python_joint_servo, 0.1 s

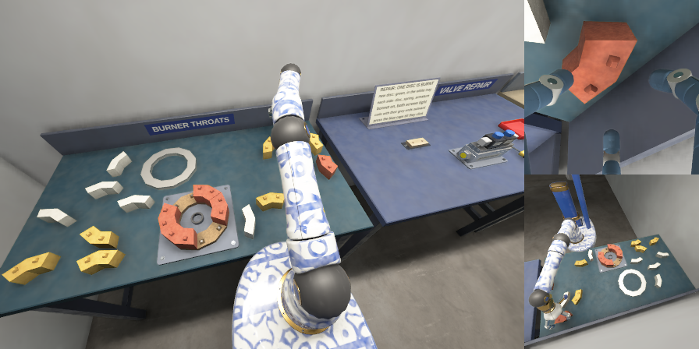R joints 0 62 -35 40 33 65 -37, 763 -139 93, 33 -8 -94, 91 28 30, 77, tips 0 -47 147, 40 23 147, -40 23 147. Torso joints 485. Base. Camera 14 134 653, 61 -14 -78, -22 -98 0
arm.servo_j([-0.007, 1.075, -0.613, 0.693, 0.584, 1.132, -0.651])
arm.gripper.move(0.077)
arm.move_thumb(0.000, -0.047, 0.147)
arm.move_index(0.040, 0.023, 0.147)
arm.move_middle(-0.040, 0.023, 0.147)
torso.move(0.485)
base.move(0.000, 0.000, 0.000)

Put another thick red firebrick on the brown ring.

arm.servo_j([-0.008, 1.091, -0.604, 0.715, 0.587, 1.097, -0.660])
